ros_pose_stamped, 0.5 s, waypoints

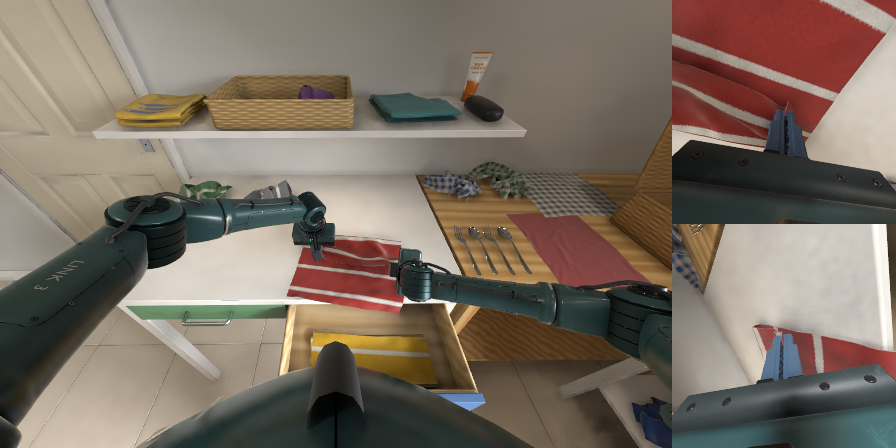R 532 -191 851, 72 -13 -68, -67 10 -73, 2. L 586 56 849, 21 -3 -98, 5 100 -2, 2. Base. Head 0 43. Camera 112 0 1404, 73 0 -68, 0 -100 0
right_pose: {position: {x: 0.5318, y: -0.1908, z: 0.8506}, orientation: {x: -0.594, y: 0.698, z: -0.308, w: 0.252}}
right_gripper: {position: 0.0019}
left_pose: {position: {x: 0.5859, y: 0.0560, z: 0.8490}, orientation: {x: 0.022, y: 0.994, z: -0.011, w: 0.106}}
left_gripper: {position: 0.0022}
base: {forward: 0.0000, left: 0.0000, turn_left: 0.000}
head: {pan: 0.000, tilt: 0.750}

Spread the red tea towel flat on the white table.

right_pose: {position: {x: 0.5319, y: -0.1908, z: 0.8497}, orientation: {x: -0.594, y: 0.699, z: -0.309, w: 0.253}}
right_gripper: {position: 0.0000}
left_pose: {position: {x: 0.5858, y: 0.0531, z: 0.8450}, orientation: {x: 0.026, y: 0.994, z: -0.012, w: 0.106}}
left_gripper: {position: 0.0000}
base: {forward: 0.0002, left: 0.0000, turn_left: 0.000}
head: {pan: 0.002, tilt: 0.748}
